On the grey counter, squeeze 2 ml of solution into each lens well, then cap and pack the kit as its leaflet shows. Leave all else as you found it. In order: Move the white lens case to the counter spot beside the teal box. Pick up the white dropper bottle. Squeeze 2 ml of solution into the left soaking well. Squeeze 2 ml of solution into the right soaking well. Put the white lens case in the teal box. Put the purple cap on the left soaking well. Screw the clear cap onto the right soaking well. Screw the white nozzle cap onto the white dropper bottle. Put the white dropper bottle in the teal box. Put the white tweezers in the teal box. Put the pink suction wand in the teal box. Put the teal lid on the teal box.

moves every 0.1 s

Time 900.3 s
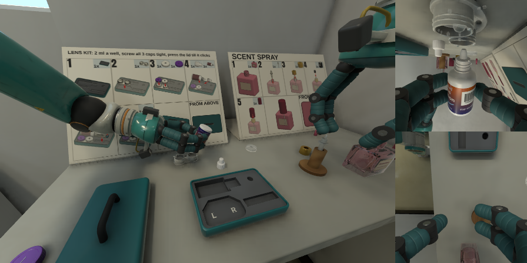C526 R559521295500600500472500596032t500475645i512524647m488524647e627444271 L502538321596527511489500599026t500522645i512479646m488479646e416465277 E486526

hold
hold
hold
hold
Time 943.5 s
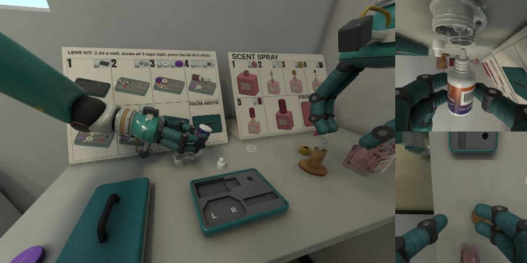C526 R559521295500600500472500596032t500475645i512524647m488524647e627444271 L502538321596527511489500599026t500522645i512479647m488479646e416465277 E486526

hold
hold
hold
hold
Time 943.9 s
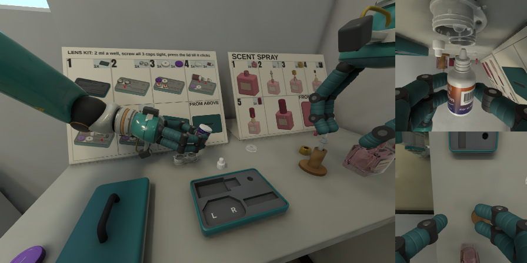C526 R559521295500600500472500596032t500475645i512524647m488524647e627444271 L502538321596527511489500599026t500522645i512479647m488479646e416465277 E486526

hold
Li500510497m500509498
hold
hold
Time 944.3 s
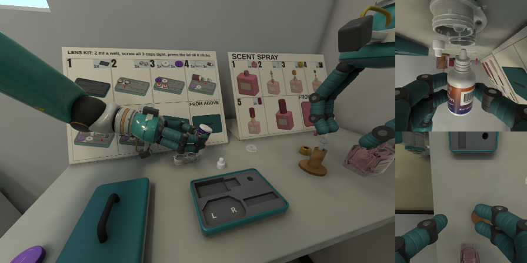C526 R559521295500600500472500596032t500475645i512524647m488524647e627444271 L502538321596527511489500599026t500522645i512479647m488479647e416465277 E486526

hold
hold
hold
hold
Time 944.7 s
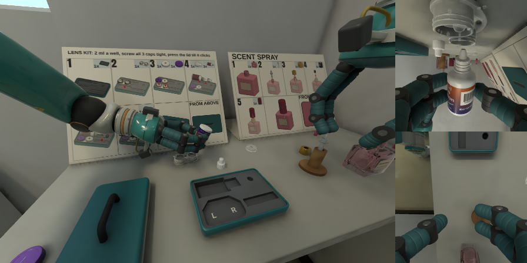C526 R559521295500600500472500596032t500475645i512524647m488524647e627444271 L502538321596527511489500599026t500522645i512479647m488479647e416465277 E486526

hold
hold
hold
hold
